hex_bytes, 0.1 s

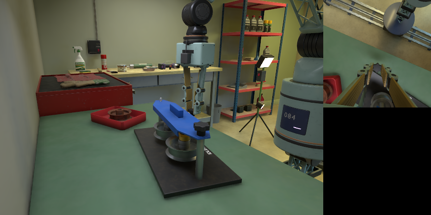R 121 229 808, 0 100 -1, 67 0 -74, 31. Camera 314, 0 28 96, 100 0 0

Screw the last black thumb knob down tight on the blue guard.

7E17F475B8057F6613FFF
